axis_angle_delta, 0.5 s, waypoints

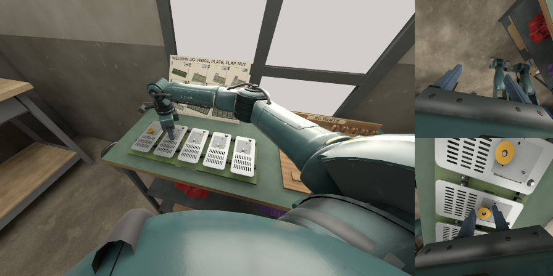R 570 -78 54, 0 -1 -100, 98 -18 0, 36. L 309 331 209, 0 0 -100, -5 -100 0, 94. Base. Head -25 46. Camera 102 -34 482, 63 -30 -72, -43 -90 0

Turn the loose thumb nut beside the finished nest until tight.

right position: 0.0 0.0 0.0; rotation: 0.00 0.00 1.00 66.8
left position: 0.0 0.0 0.0
